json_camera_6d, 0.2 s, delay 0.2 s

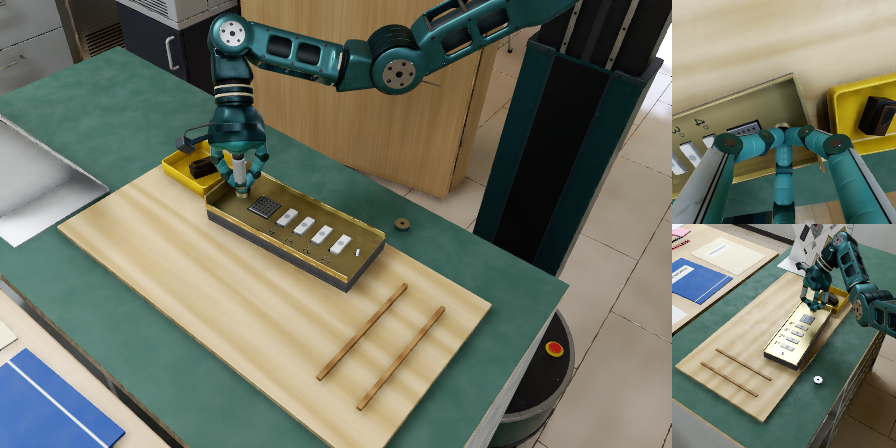R -164 -71 1014, -4 71 70, -14 -70 70, 2, tips 0 -9 151, 8 5 151, -8 5 151. Base. Camera 1591, 4 -71 -70
{"arm": {"position": [-0.164, -0.071, 1.014], "rotation": [-0.990, 0.065, -0.129, -0.137, -0.700, 0.701], "gripper": 0.002, "thumb": [0.000, -0.009, 0.151], "index": [0.008, 0.005, 0.151], "middle": [-0.008, 0.005, 0.151]}, "base": [0.000, 0.000, 0.000]}

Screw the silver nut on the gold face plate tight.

{"arm": {"position": [-0.161, -0.063, 1.023], "rotation": [-0.682, -0.533, 0.501, 0.730, -0.459, 0.506], "gripper": 0.000, "thumb": [0.000, -0.002, 0.147], "index": [-0.003, -0.001, 0.144], "middle": [0.004, -0.002, 0.144]}, "base": [0.000, 0.000, 0.000]}
